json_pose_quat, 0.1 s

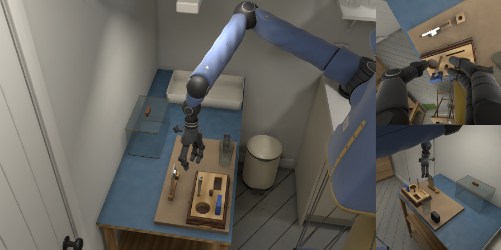R 741 -4 242, -4 21 -98, -41 -89 -17, 46, tips 0 -35 176, 15 33 178, -15 33 178. Base. Camera 577 1145 1463, 12 -75 -66, -99 -17 2
{"arm": {"position": [0.741, -0.004, 0.242], "rotation": [0.099, -0.972, 0.208, 0.043], "gripper": 0.046, "thumb": [0.000, -0.035, 0.176], "index": [0.015, 0.033, 0.178], "middle": [-0.015, 0.033, 0.178]}, "base": [0.000, 0.000, 0.000]}

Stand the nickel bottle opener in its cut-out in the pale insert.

{"arm": {"position": [0.751, -0.010, 0.240], "rotation": [0.118, -0.949, 0.284, 0.064]}}
